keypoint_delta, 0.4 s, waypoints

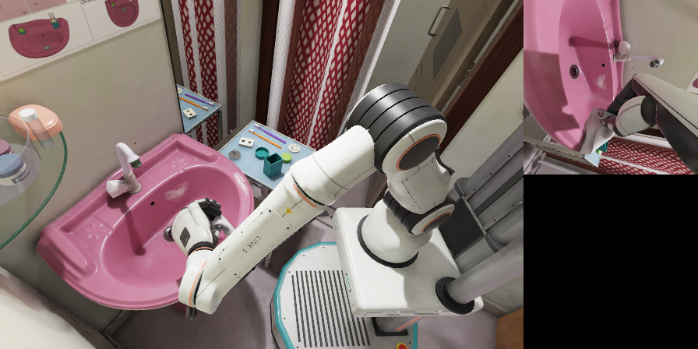R -89 718 424, 38 66 65, -83 -6 55, 0, tips 21 54 177, 26 73 179, 5 69 176, -18 69 173, -39 72 155. Base. Camera 1572, 5 75 65, 100 -7 0

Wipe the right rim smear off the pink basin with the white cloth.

R529513588523518454521520466t505536485i502478491m501494497r500500500
